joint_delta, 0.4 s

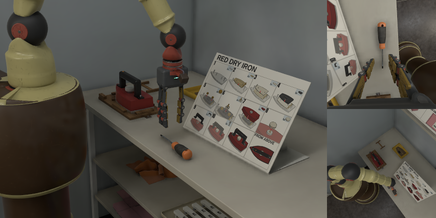R joints 52 10 40 100 1 30 -128, 332 -375 97, 1 1 -100, -97 26 0, 48. Torso joints 252. Base. Camera -667 -1412 701, 63 68 -37, 74 -68 1

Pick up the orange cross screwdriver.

R567568491430483504457500 B500500500
